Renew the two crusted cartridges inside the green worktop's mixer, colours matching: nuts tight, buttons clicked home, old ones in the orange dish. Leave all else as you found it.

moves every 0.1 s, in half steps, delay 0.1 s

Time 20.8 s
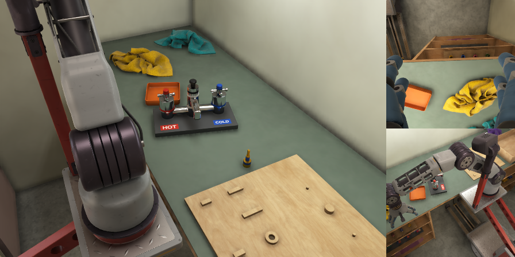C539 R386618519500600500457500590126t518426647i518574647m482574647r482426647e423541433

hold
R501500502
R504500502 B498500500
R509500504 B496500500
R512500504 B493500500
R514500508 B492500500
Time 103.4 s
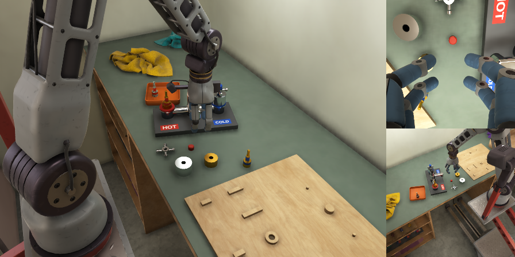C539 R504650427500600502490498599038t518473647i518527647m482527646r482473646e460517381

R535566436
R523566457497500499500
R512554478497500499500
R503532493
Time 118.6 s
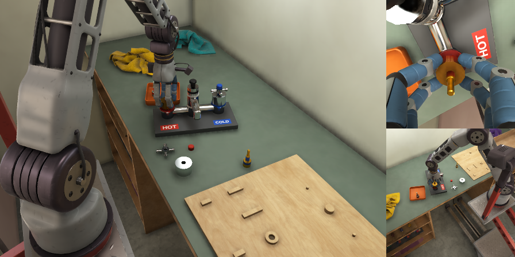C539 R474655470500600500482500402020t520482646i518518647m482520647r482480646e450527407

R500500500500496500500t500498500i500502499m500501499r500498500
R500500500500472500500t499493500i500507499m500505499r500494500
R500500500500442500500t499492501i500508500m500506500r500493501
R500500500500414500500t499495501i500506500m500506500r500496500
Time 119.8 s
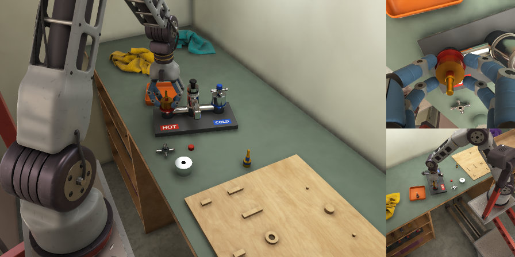C539 R474655470500600500600500497035t518474647i518526646m482525647r482474646e450526407

R500500500499384503500
R500500500499384503500
R500502500500386500500
R500500500500386500500
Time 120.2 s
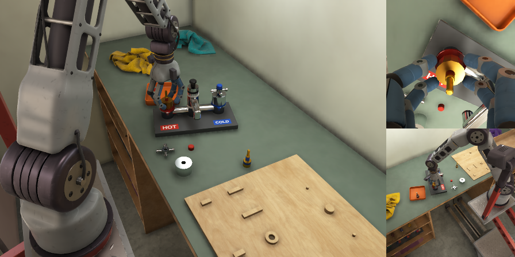C539 R474655470500600500569500572035t518474647i518526646m482525647r482474646e451527407

R500500500500384500500
R500500500501384502500
R500500500501386502500
R500500500500386500500
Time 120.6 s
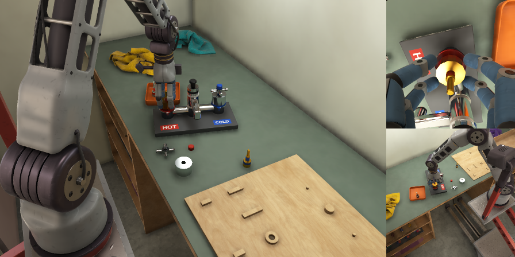C539 R474655470500600500493500600035t518474647i518526646m482525647r482474646e450527407

R500500500500384500500
R500500500500384500500
R500500500500386500500
R500500500500386500500
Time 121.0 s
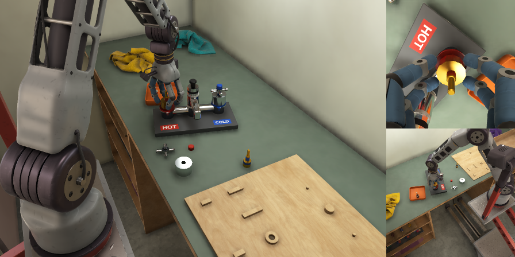C539 R474655470500600500422500562035t518474647i518526646m482525647r482474646e450527407

R500500500498384501500
R500500500498384501500
R500500500501386502500
R500500500501386502500
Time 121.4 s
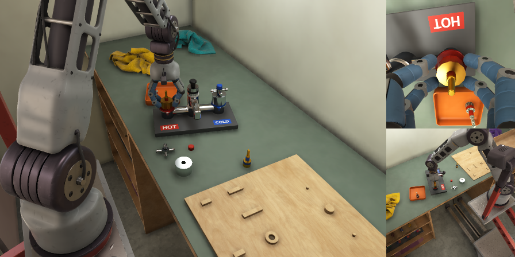C539 R474655470500600500401500483035t518474647i518526646m482525647r482474646e450527407

R500500500500388500500t500502500i500499500m500498500r500501500
R498500501500402500500t500505500i500496500m500494500r500504500
R500500500500422500500t500505500
R500500500500456500500t500505500i500496500m500494500r500504500
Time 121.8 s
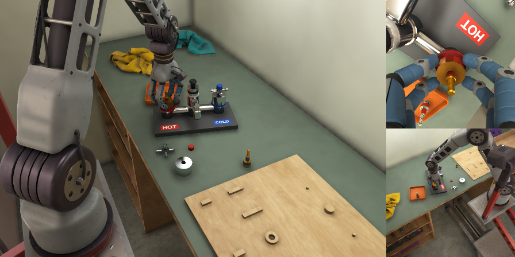C539 R474655470500600500439500421030t518478647i518524646m482522647r482476646e450527407

R500500500500484500500t500505500i500496500m500498500r500504500
Rt500501500i500496500m500500499r500504500
Ri500496500r500504500
Rt500502499i500499500m500497499r500501500
Rt500511497i500488496m500485496r500512496
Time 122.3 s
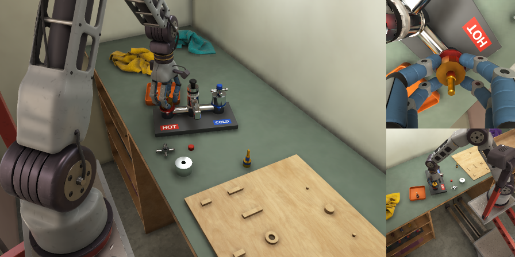C539 R474655470500600500450500413023t519480647i518520647m482521646r482480647e450527407

R500500500500504500500t500519492i500476489m500474489r500524489
R500500500500528500500t500523489i500469484m500467484r500531484
R500500500500558500500
R500498500500588500500
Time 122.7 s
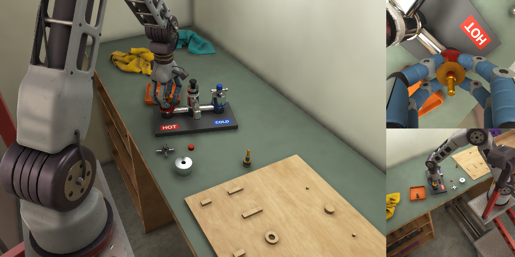C539 R474656470500600500439500421016t519484646i518517645m482517646r482483645e450527407

R500498500500606500500i500471486
R500498500499612498500
R500498500499614498500
R500498500499616498500
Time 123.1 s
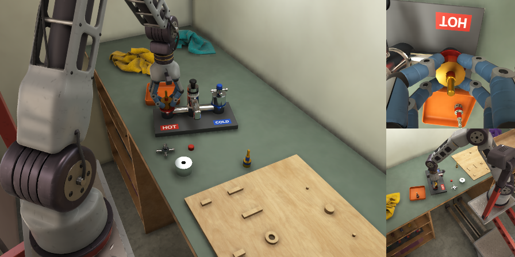C539 R474656470500600500401500484016t520485645i518517645m482517646r482483645e450527407

R502498499500616500500
R502498499500614500500
R502498499499616498500
R500498500499616498500
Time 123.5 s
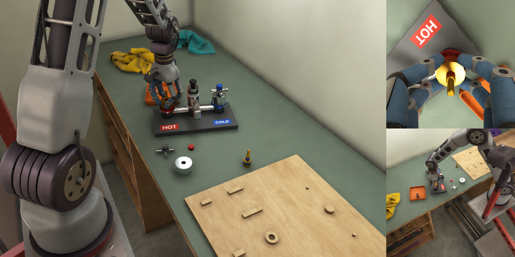C539 R474656470500600500429500571016t520485645i518517645m482517646r482483645e450527407

R500498500499614498500
R502498499500614500500
R502498499500616500500
R502496499499616498500
